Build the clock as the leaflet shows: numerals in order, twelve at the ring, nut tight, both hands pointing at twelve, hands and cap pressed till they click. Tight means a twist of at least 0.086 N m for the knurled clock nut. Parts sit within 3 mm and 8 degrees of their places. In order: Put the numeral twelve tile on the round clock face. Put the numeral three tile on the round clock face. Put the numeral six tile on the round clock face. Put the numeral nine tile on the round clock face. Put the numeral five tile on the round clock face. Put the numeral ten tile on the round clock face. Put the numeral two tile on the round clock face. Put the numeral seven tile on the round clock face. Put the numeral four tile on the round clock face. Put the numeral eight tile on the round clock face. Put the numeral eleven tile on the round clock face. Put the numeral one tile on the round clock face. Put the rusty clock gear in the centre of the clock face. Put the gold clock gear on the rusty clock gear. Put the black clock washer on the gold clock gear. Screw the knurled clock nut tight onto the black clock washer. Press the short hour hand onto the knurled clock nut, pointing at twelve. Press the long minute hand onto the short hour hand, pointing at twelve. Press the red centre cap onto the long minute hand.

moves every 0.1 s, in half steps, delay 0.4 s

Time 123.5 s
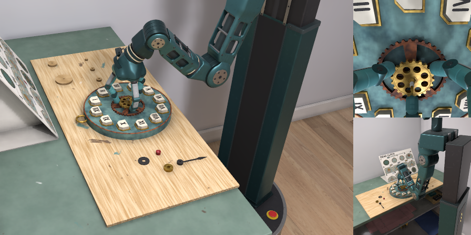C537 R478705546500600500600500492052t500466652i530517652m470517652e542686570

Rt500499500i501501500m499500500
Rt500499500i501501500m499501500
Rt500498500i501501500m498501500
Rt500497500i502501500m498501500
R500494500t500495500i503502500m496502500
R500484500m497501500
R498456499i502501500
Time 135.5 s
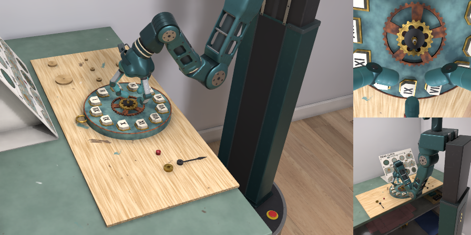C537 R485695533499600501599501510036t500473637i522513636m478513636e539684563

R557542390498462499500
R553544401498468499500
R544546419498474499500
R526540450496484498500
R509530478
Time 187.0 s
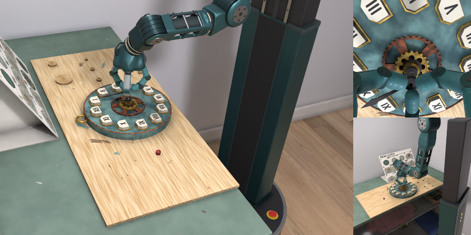C537 R478697546500600500584500446012t500485636i512507636m488507636e548635572

R503504499500506500500
R503510499500508500500
R501516498
R500520500
R500516500
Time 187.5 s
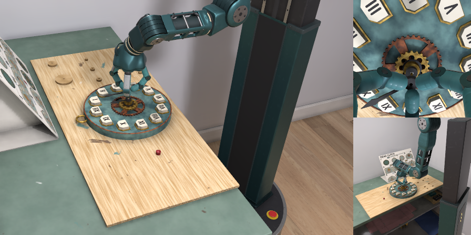C537 R478697546500600500583500445012t500485636i512507637m488507637e548635572

R500510500
Ri494498496
R500502500i494498496
Ri494498496
Ri494498496
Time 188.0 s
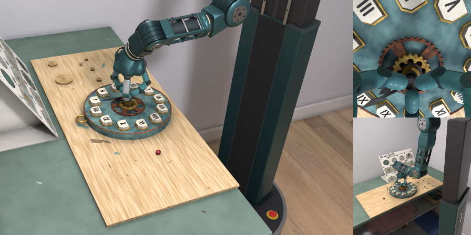C537 R478701545500600500582500442012t500485636i512507637m488507637e547634571

Rt500506497i491497494m506496496
R500504500t500510493i486494489m512493491
R500508500t500513491i482491485m516491487
R500510500i482491485
R500514500t500514489i481490483m517490485
R500518500t500516488i479489481m519489483
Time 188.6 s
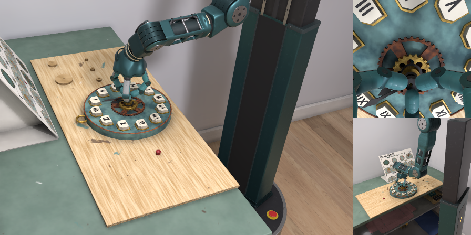C537 R478701545500600500582500442012t500485636i512507637m488507637e547634571

R500522500t500517486i477488478m521488480
Rt500517487i478487479m522487479
hold
hold
R502510501
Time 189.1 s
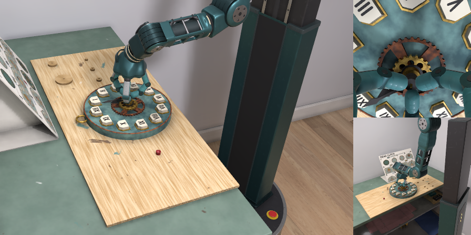C537 R478702545499600500582501442012t500485636i512507636m488507636e547634571

R502504501
R500500500
R502496501
hold
Rt500516488i479488481m520488481
Rt500517486i478487478m522487478
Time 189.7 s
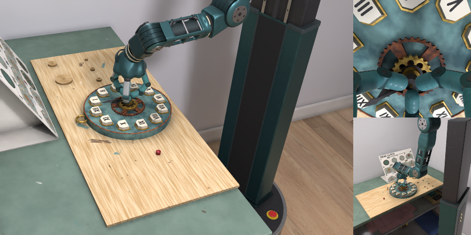C537 R478702545500600500582500442012t500485636i512507636m488507636e547634571

hold
Rt500514490i482490484m518490484
R500498500t500505497i493496495m507496495
R500500500t500499500i501500500m499500500
Rt500498500
Rt500497500i502501500m498501500
Rt500497500i503502500m497502500
R500500500t500497500i505503500m495503500
R500494500
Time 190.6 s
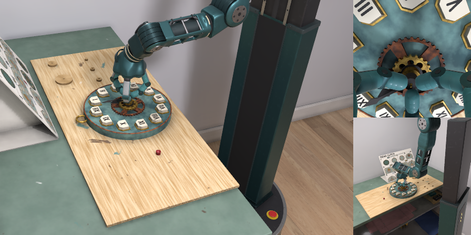C537 R478702545500600500582500442013t500484636i512507636m488507637e547634571

R502488501
R502480501
R505472496500498500500
R515462472500490500500
R529460443500480500500
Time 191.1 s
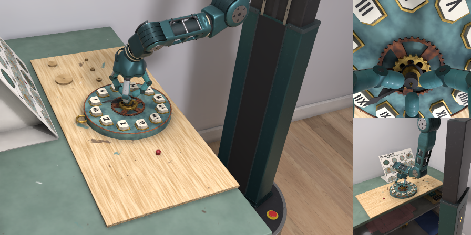C537 R478701545500600500582500442023t500480636i517510637m483510637e547634572

R545474413500470500500
R556492396501464498500
R560508389501462498500
R560520389498462499500
R557538394498464499500
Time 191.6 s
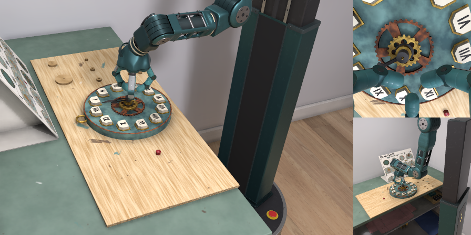C537 R484693535499600500589501453024t500480636i518510637m483510637e550635570

R553552401498468499500
R542564423498476499500
R530570446498484499500
R514558473
R505536491
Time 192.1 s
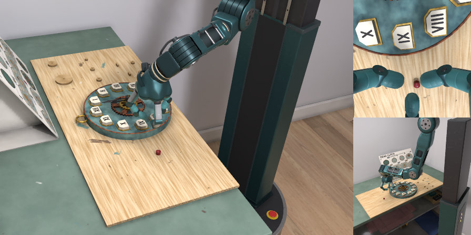C537 R498698510500600501598501482024t500480636i518510637m482510637e551633563

R500516500
hold
hold
hold
hold
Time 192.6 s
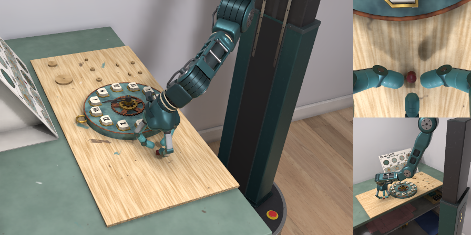C537 R503712500500600501600500492024t500480636i518510637m482510637e549630553

R498500499
hold
R498500499
R498500499
hold
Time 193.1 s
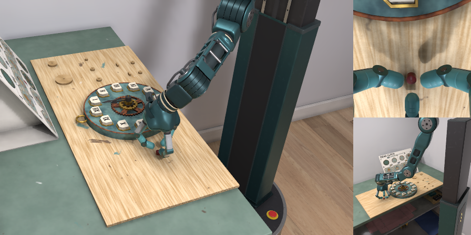C537 R503712500500600500600500491024t500480636i518510637m482510637e549630553

hold
R501514498t500505500i496497500m505497500
R501526498
R501522498t500505500i496497500m505497500
Rt500504500i495497500m505497500
Rt500504500m505497500
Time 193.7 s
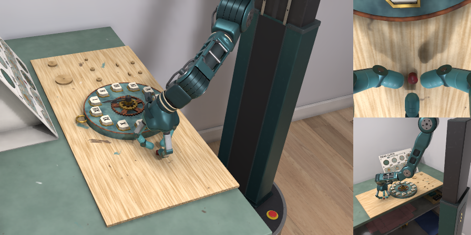C537 R503713499500600500600500491022t500481636i517510637m483510637e548630552

Rt500499500i499499499m501499499
Rt500502497i495497495m505497495
Rt500506495i490494492m509495492
R500498500t500508494i489493491m511493491
R500494500
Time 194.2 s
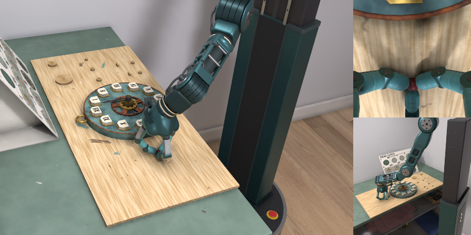C537 R503716499500600500600500491010t500487637i512507638m489506638e547629550

R500488500
R499478502
R494454511500502500500t500506497
R486430527500506500500
R469418556500514500500
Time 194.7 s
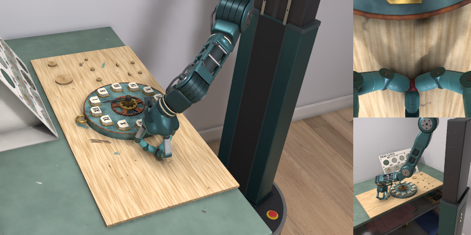C537 R503715499500600500600500491009t500487635i512507636m490506636e548629551

R454418584500522500500
R443432606501528498500
R438450616501532498500
R432468622503536499500
R433486621502538501500
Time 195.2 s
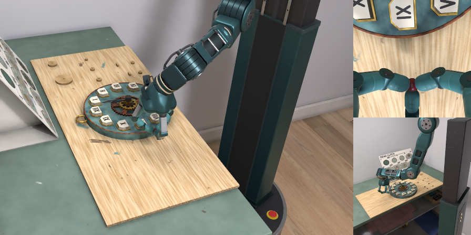C537 R497697510499600500598500482009t500487635i512507636m490506636e551633562

R443512606502534501500
R457532583502526501500
R472536549502516501500
R488528519
R498516504
